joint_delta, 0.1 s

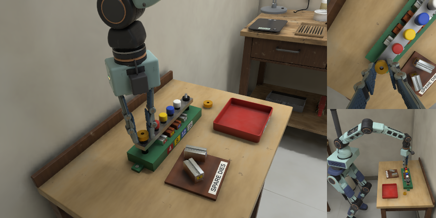R joints 11 53 38 78 -35 61 -129, 611 122 93, 0 -1 -100, -30 -95 1, 27. Torso joints 353. Base. Camera 200 350 465, 67 -48 -56, -62 -78 -7

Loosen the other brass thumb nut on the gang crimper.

R528515553502452518257473 B500500500
